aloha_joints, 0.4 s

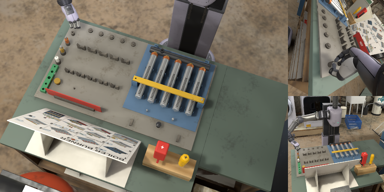R joints 123 115 54 84 -66 -72 -79, 308 -496 26, 1 0 -100, 71 71 1, 2, tips 15 29 90, 15 50 91, 5 37 62, -8 34 55. Torso joints 819. Base. Camera 1071 61 1344, -37 -11 -92, -33 94 3
[2.141, 2.002, 0.935, 1.472, -1.149, -1.259, -1.371, 0.02, 0.015, 0.029, 0.090, 0.015, 0.050, 0.091, 0.005, 0.037, 0.062, -0.008, 0.034, 0.055, 0.819, 0.000, 0.000, 0.000]

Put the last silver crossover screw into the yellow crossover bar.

[2.142, 2.001, 0.927, 1.471, -1.148, -1.252, -1.375, 0.00, 0.015, 0.033, 0.090, 0.016, 0.046, 0.091, 0.005, 0.037, 0.062, -0.008, 0.034, 0.056, 0.819, 0.000, 0.000, 0.000]
